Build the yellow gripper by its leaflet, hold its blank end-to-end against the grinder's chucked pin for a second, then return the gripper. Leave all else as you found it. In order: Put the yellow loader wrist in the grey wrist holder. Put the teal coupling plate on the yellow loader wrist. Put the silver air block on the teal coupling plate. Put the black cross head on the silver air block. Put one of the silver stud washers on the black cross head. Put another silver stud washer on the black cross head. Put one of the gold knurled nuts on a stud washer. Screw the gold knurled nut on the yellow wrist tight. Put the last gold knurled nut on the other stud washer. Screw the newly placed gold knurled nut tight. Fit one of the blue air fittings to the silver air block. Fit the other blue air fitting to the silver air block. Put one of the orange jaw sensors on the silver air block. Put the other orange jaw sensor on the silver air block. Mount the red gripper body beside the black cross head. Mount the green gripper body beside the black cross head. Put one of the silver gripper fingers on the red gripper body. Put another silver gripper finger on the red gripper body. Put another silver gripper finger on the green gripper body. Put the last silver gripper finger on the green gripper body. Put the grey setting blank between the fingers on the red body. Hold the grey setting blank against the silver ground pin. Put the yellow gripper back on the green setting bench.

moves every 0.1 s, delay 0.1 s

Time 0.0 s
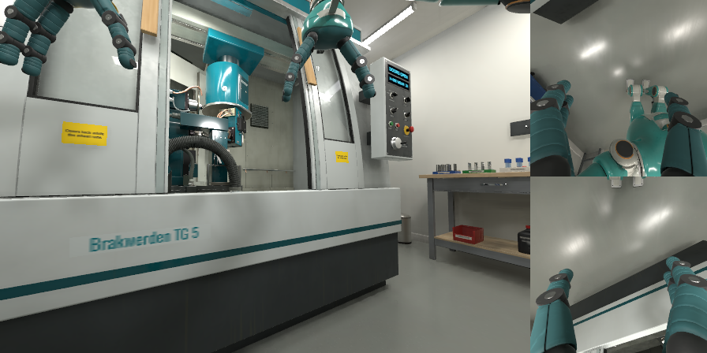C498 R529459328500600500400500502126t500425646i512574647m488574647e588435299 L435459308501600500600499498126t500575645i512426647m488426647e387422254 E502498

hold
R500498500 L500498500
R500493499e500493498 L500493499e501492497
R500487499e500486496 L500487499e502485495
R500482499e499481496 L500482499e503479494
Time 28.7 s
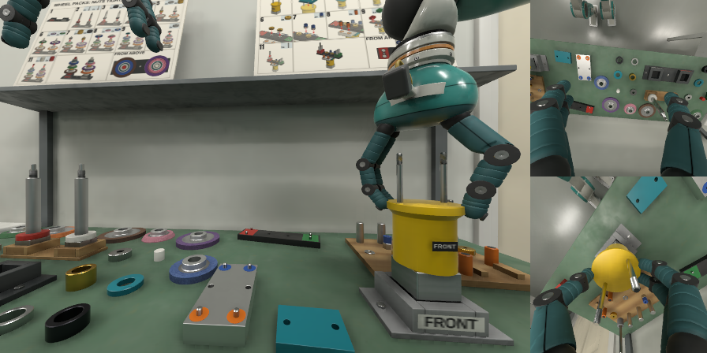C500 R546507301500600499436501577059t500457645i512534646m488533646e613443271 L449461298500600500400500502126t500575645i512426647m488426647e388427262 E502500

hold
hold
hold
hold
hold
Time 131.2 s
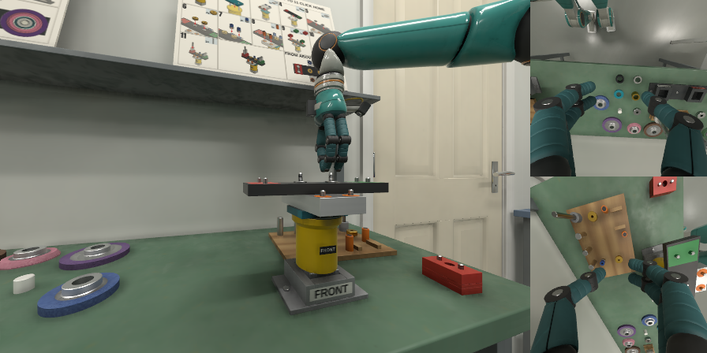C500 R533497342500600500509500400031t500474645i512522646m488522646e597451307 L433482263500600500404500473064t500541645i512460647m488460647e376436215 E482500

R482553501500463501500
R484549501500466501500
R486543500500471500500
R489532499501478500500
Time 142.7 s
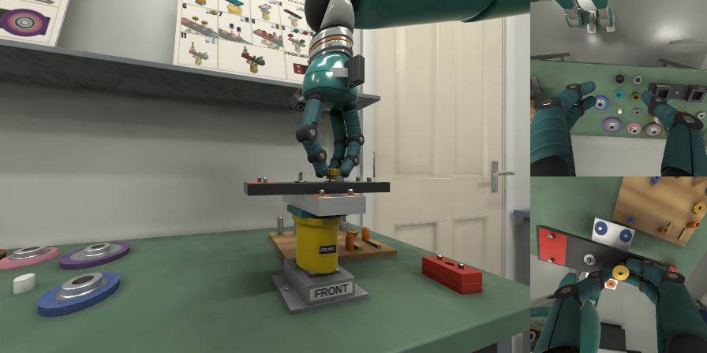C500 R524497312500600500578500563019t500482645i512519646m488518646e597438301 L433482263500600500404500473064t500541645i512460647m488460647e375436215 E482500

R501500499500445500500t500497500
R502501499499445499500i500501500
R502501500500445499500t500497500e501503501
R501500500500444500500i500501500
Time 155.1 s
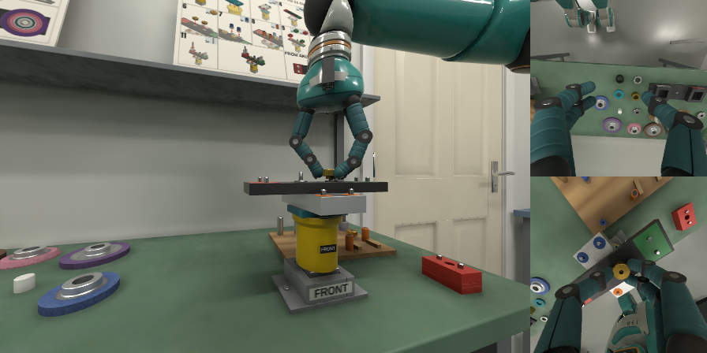C500 R523498313500600500591500459014t500486644i512519646m488514646e596453308 L433482263500600500404500473064t500541645i512460647m488460647e376436216 E482500

R502500501500555500500t500519491i500484495m500485494e501494497
R502500501500555500500t500522489i500482494m500483493
R502500500500555500500t500525487i500480492m500481492
R502500500500555500500t500526486i500479491m500480491e503493496
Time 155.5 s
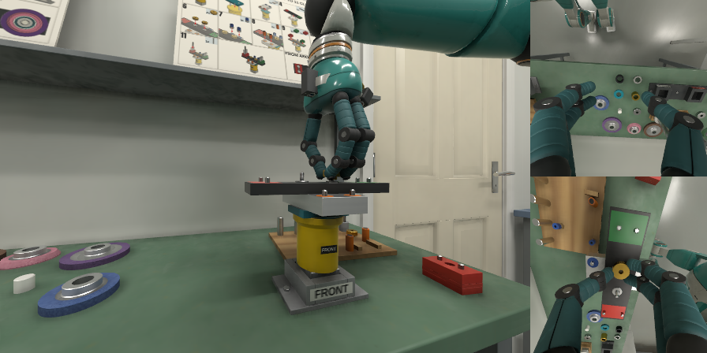C500 R524498314500600500534500406014t500486644i512519646m488514646e597451307 L433482263500600500404500473064t500541645i512460647m488460647e376436215 E482500

R503500500500555500500
R502500499500556500500
R502500498500556500500
R502500498500555500500e502493496
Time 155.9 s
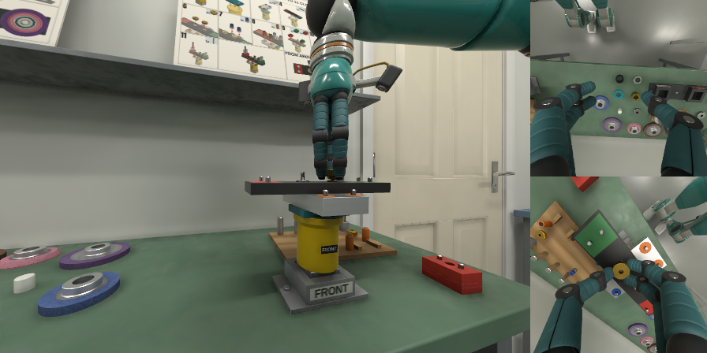C500 R525498314501600501454501411013t500486644i512519646m488513646e598448305 L433482263500600500404500473064t500541645i512460647m488460647e376436216 E482500

R502500498500555500500
R501500498500555500500
R500500498500555501500
R500501498500555501500e501493496
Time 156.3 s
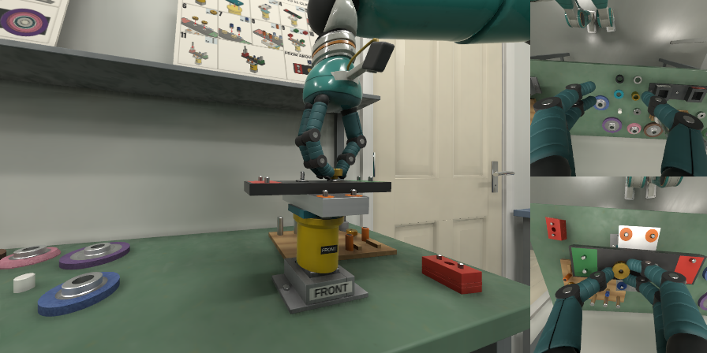C500 R525497313501600500404501473013t500486644i512519646m488513645e598446304 L433482263500600500404500473064t500541645i512460647m488460647e375436216 E482500

R500501498499555500500
R499501498499556500500
R498501499500556500500
R498501499500555500500e499494498
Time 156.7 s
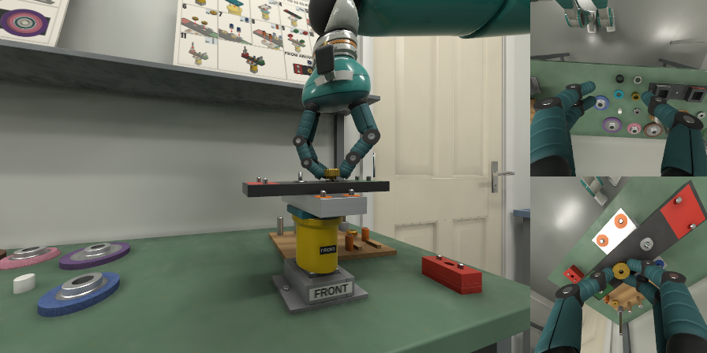C500 R525498312500600500415501552013t500486644i512519646m488513645e599444303 L433482263500600500404500473064t500541645i512460647m488460647e375436216 E482500

R498501498500555500500
R498501498500556500500
R498501499500555500500e499494498
R498501500500555501500
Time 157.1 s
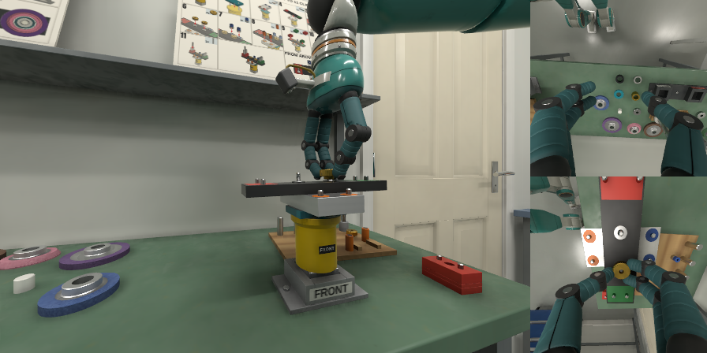C500 R524498312500600500491500600013t500486644i512519646m488513645e598441302 L433482263500600500404500473064t500541645i512460647m488460647e375436216 E482500

R498501501500555501500
R498501502500555500500
R498500502500555500500e497493498
R498500502500556500500
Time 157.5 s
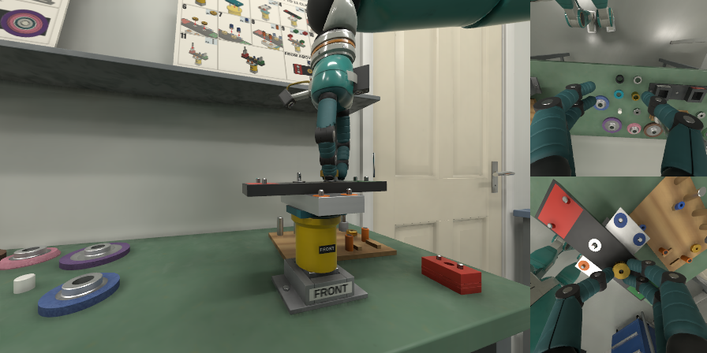C500 R524498312500600500558500581013t500486644i512519646m488513645e598440302 L433482263500600500404500473064t500541645i512460647m488460647e375436216 E482500

R498500502500552501500
R498500502500532501500i500478490m500482492
R499500501500512500500
hold
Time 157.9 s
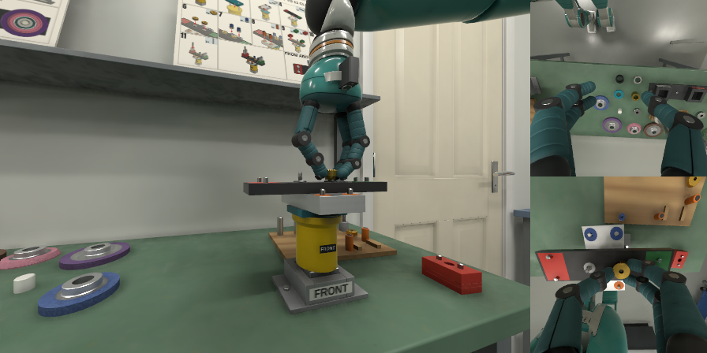C500 R524498312500600500597500526013t500486644i512519646m488513645e597438301 L433482263500600500404500473064t500541645i512460647m488460647e375436216 E482500

hold
R500499501t500517491i500484494m500488495
R500498501500496500500t500506498i500494499m500496499
R500498500500477500500t500499500i500501500m500501500e501499499
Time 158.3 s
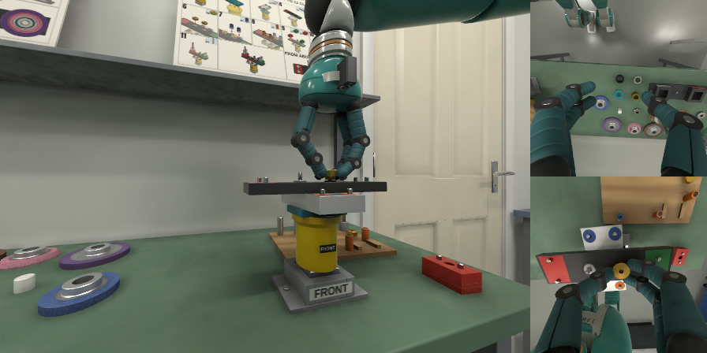C500 R524498312500600500597500525013t500486644i512519646m488513646e597438301 L433482263500600500404500473064t500541645i512460647m488460647e375436216 E482500

R500499499500457500500t500498500i500502500m500501500
R500499498500447500500t500497499i500503499m500502499
R501500499500445500500i500502499m500503499
R501500500500444500500t500498500i500502500e502504501
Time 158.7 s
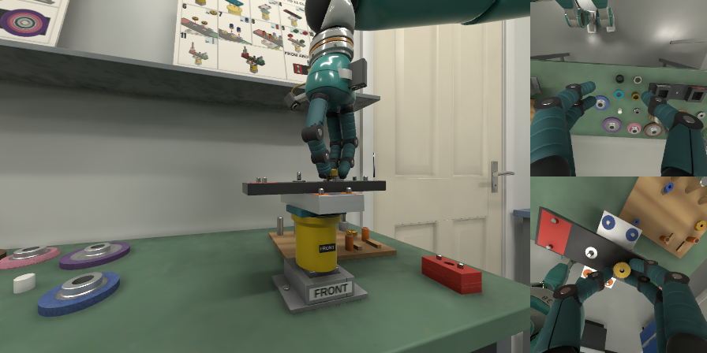C500 R524497312500600500564500577019t500483644i512523646m488516646e597439301 L433482263500600500404500473064t500541645i512460647m488460647e375436216 E482500

R502500500500444500500i500501500
R501500500500445500500i500498500m500501500
R501501500500445500500i500496500
R501500500500444500500e501503501
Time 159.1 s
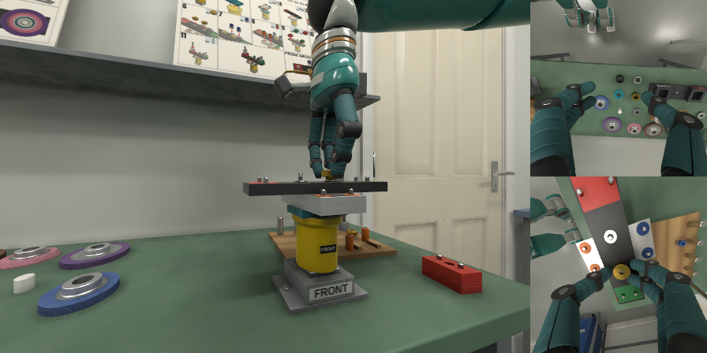C500 R524497312500600500487500599022t500482644i512523646m488519646e598441302 L433482263500600500404500473064t500541645i512460647m488460647e375436216 E482500

R502500500500444500500
R501500500501445500500
R501501501500445500500m500499500
R500500501500445499500e499505503
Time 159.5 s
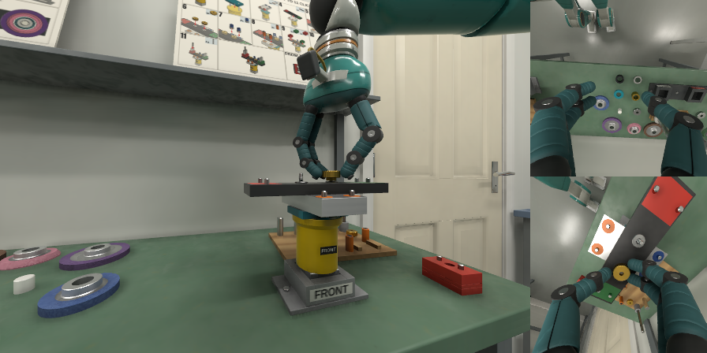C500 R525498312500600500418500558021t500482644i512520646m488519646e599444303 L433482263500600500404500473064t500541645i512460647m488460647e376436215 E482500

R500500501500445499500m500498500
R500500502500444500500e500502501
R500500502500444500500
R500500501501445500500
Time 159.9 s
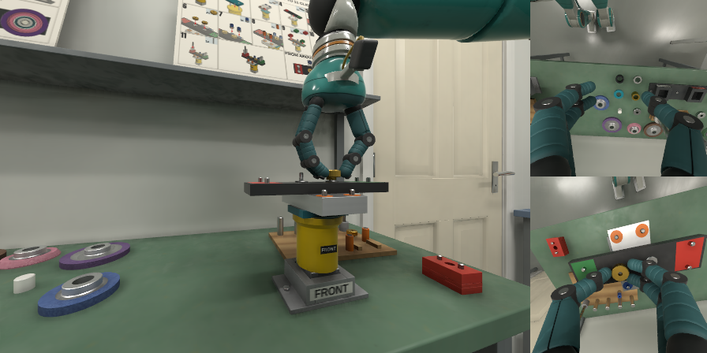C500 R525498313500600500402500479021t500481644i512520646m488519646e599445304 L433482263500600500404500473064t500541645i512460647m488460647e376436215 E482500

R499500501501445500500
R499500501500445500500m500499500
R499500501500445500500e498503502
R498500501500445500500
